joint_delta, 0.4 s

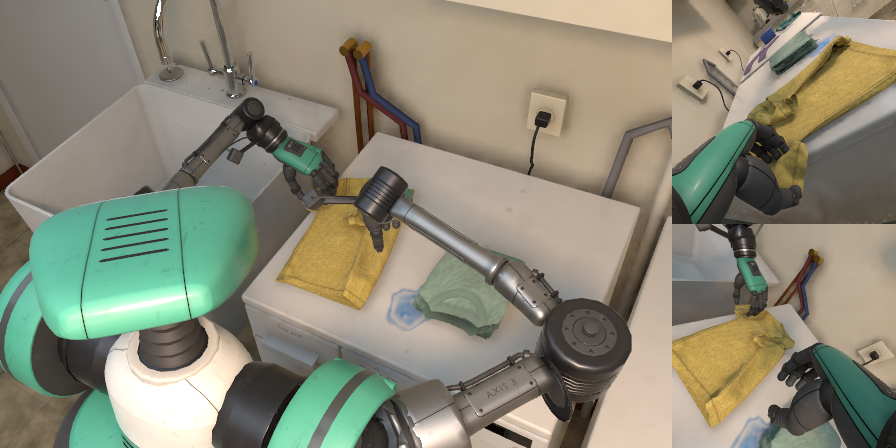R joints 99 42 -84 118 -116 73 -125, 482 -25 996, 1 0 -100, 91 42 1, 33, tips 15 23 124, 21 71 125, 4 71 125, -13 72 122, -28 73 109. L joints 70 26 -37 39 89 -87 -83, 631 218 861, 2 -15 -99, -12 98 -15, 45, tips 15 -17 124, 21 -77 125, 4 -77 125, -13 -77 122, -28 -80 109. Torso joints 231. Base. Camera -197 -417 1831, 57 40 -71, 50 -86 -9

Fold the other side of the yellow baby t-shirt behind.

R500499500499500500500501t500500500i500500500m500500500r500500500l500500500 L495501493524488507523485t501492499i500506500m500503500r500507500l501507500 B500500500
